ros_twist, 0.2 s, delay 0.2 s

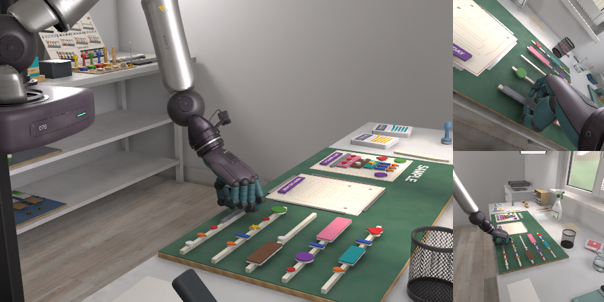R 481 142 771, 0 0 -100, 99 -17 0, 10, tips 18 29 106, 18 65 108, 6 43 74, -10 40 66, -21 39 60. Camera 870 -883 1216, -36 89 -28, 93 37 -1

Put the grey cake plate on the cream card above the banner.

twist: {linear: {x: 0.000, y: 0.000, z: 0.000}, angular: {x: 0.00, y: 0.00, z: 0.00}}
gripper: {position: 0.010}
thumb: {thumb_x: 0.000, thumb_y: 0.000, thumb_z: 0.000}
index: {index_x: 0.000, index_y: 0.000, index_z: 0.000}
middle: {middle_x: 0.000, middle_y: 0.000, middle_z: 0.000}
ring: {ring_x: 0.000, ring_y: 0.000, ring_z: 0.000}
little: {little_x: 0.000, little_y: 0.000, little_z: 0.000}
